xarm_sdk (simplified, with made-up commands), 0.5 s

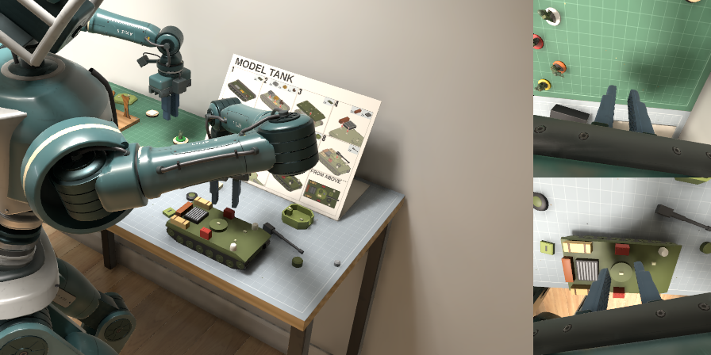R 373 -56 106, 2 -1 -100, 73 -68 2, 34. L 418 378 93, -1 0 -100, 92 38 -1, 18. Base. Camera -118 -1010 888, 44 71 -56, 87 -48 7
right.set_servo_cartesian([373.2, -55.5, 106.5, 178.7, 0.0, 47.2])
right.set_gripper_position(266)
left.set_servo_cartesian([418.4, 377.5, 92.6, -179.7, -0.3, 112.4])
left.set_gripper_position(140)
base.move(0.0, 0.0, 0.0)

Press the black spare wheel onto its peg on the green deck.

right.set_servo_cartesian([375.0, 71.9, 74.0, 178.9, -0.6, 33.4])
right.set_gripper_position(309)
left.set_servo_cartesian([418.2, 377.6, 92.2, -179.6, -0.3, 112.4])
base.move(-0.1, 0.0, 0.0)
